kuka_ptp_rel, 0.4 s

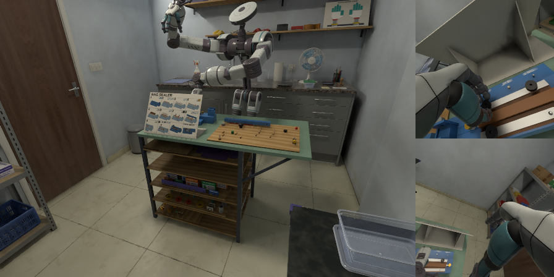R joints 113 47 -57 104 -104 106 -131, 649 -221 1495, 0 0 -100, 100 0 0, 119, tips 21 -14 152, 30 130 154, 6 130 155. L joints 88 19 -99 101 40 -94 114, 657 -61 917, -1 -1 -100, -89 -46 1, 24, tips 21 -36 153, 34 -80 154, 9 -81 154. Torso joints 545. Base. Camera 1834 1043 1395, -70 -58 -41, -63 78 -4

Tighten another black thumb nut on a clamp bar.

R: PTP_REL {A1 0.04, A2 -0.04, A3 0.00, A4 0.05, A5 0.01, A6 0.05, A7 0.07}
L: PTP_REL {A1 -1.35, A2 -4.22, A3 2.18, A4 -6.11, A5 5.26, A6 -9.46, A7 13.54}
L: GRIP(24.6)
L: SET_thumb({thumb_x 0.2, thumb_y 0.9, thumb_z 0.1})
L: SET_index({index_x 0.0, index_y 0.0, index_z 1.0})
